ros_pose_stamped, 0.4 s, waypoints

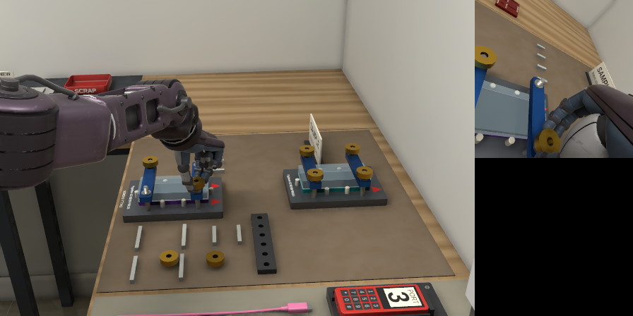R 451 -222 68, 0 -1 -100, 79 61 -1, 21, tips 12 22 104, 20 55 105, 6 56 105, -8 36 47, -18 35 43. Base. Camera 190 -968 537, 36 80 -48, 91 -42 -2
pose: {position: {x: 0.4514, y: -0.2220, z: 0.0684}, orientation: {x: -0.442, y: -0.897, z: 0.003, w: 0.000}}
gripper: {position: 0.0206}
thumb: {thumb_x: 0.0121, thumb_y: 0.0224, thumb_z: 0.1040}
index: {index_x: 0.0199, index_y: 0.0553, index_z: 0.1051}
middle: {middle_x: 0.0055, middle_y: 0.0559, middle_z: 0.1047}
ring: {ring_x: -0.0083, ring_y: 0.0364, ring_z: 0.0467}
little: {little_x: -0.0184, little_y: 0.0348, little_z: 0.0426}
base: {forward: 0.0000, left: 0.0000, turn_left: 0.000}

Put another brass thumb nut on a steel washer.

pose: {position: {x: 0.4527, y: -0.2215, z: 0.0679}, orientation: {x: -0.744, y: -0.668, z: 0.000, w: -0.001}}
gripper: {position: 0.0058}
thumb: {thumb_x: 0.0128, thumb_y: 0.0294, thumb_z: 0.1030}
index: {index_x: 0.0199, index_y: 0.0522, index_z: 0.1041}
middle: {middle_x: 0.0045, middle_y: 0.0519, middle_z: 0.1037}
ring: {ring_x: -0.0084, ring_y: 0.0366, ring_z: 0.0464}
little: {little_x: -0.0181, little_y: 0.0349, little_z: 0.0426}
base: {forward: 0.0001, left: -0.0001, turn_left: 0.000}
